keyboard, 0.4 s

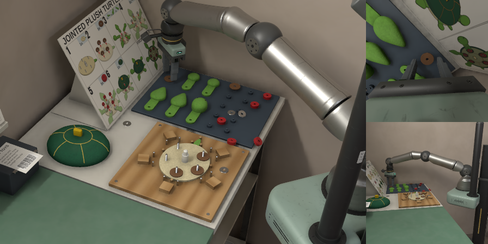R 26 1080 1673, 0 100 0, -45 0 89, 48. Base. Camera 1104, 4 61 79, 100 -6 0

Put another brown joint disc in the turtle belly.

> f15
